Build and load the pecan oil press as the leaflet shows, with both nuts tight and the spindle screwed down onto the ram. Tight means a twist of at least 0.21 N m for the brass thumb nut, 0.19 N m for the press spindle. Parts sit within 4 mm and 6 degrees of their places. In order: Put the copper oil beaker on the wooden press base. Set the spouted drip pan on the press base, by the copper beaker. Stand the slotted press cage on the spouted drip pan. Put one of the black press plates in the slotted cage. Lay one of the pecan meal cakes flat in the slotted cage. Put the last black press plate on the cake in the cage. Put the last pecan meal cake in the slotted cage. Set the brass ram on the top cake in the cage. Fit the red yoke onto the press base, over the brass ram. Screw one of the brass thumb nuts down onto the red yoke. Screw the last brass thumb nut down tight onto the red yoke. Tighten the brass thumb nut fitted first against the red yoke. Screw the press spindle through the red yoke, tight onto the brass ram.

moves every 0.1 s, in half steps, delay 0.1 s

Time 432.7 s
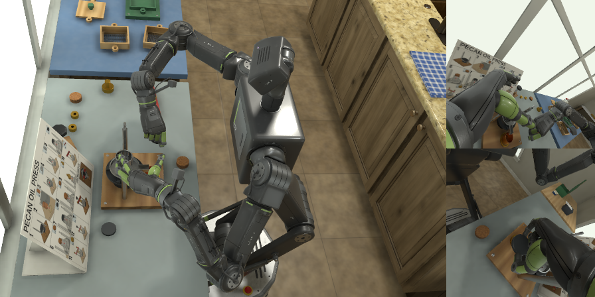C552 R486832507501600500545500411027t516519607i516578607m506545562r490543555l478542550e496785598 L479778448487521597599498514096t515512623i521394624m504394625r487393622l472396602e548833390

R457470412e455480412
R441474424
R423484452
R413498476
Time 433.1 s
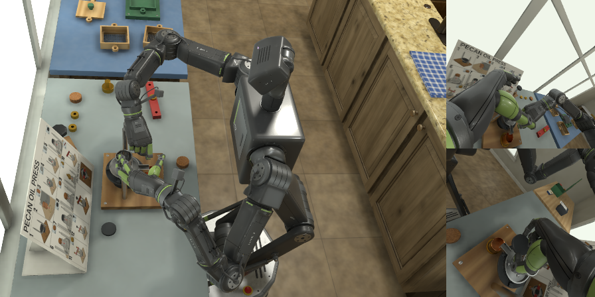C552 R473827490502600500545500411027t516519607i516578607m506545562r490543555l478542550e488783579 L479778448487521597599498514096t515512623i521394624m504394625r487393622l472396602e548833390

R430512491
R455520499
R480514503
hold
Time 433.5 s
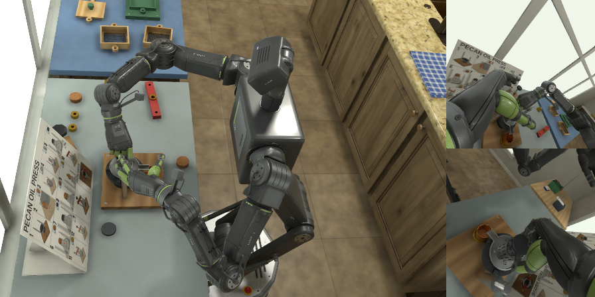C552 R461830488502600500545499411027t516519607i516578607m506545562r490543555l478542550e486785573 L478778448487521597599498514096t515512623i521394624m504394625r487393622l472396602e548833390

hold
hold
hold
hold
hold
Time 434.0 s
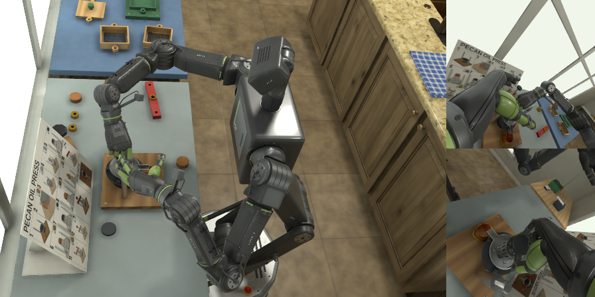C552 R461831488501600500545499411027t516519607i516578607m506545562r490543555l478542550e486785573 L479778448487521597599498514096t515512623i521394624m504394625r487393622l472396602e548833390

R503496506
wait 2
R502498502
hold
R501504504
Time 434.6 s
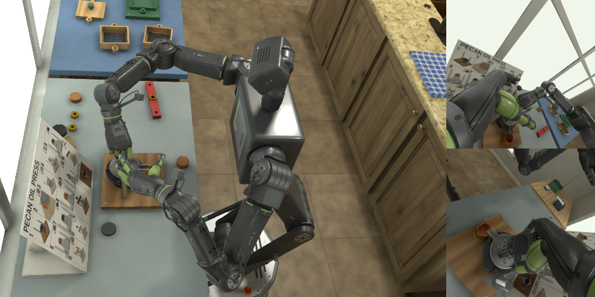C552 R461830489501600500545499411027t516519607i516578607m506545562r490543555l478542550e486785573 L479778448487521597599498514096t515512623i521394624m504394625r487393622l472396602e548833390

R501512504498500500500
R503512506
R503504504
hold
